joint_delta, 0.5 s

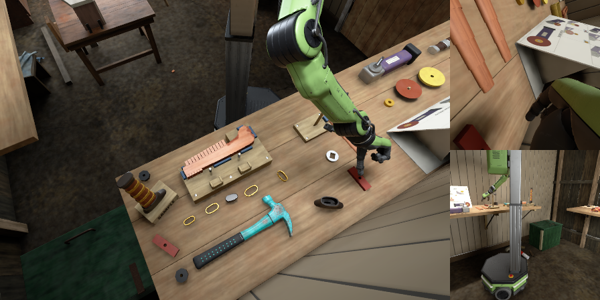R joints -41 71 84 1 19, 356 -582 898, 31 -54 -79, 81 58 -8, 52, tips 15 1 125, 15 91 125, 6 44 75, -10 40 66. Torso joints 824. Base. Camera -69 -926 1623, -6 43 -90, 99 12 -1

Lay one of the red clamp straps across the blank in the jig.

R460524522464467478t500516500i500485500m500500500r500500500 B500500500
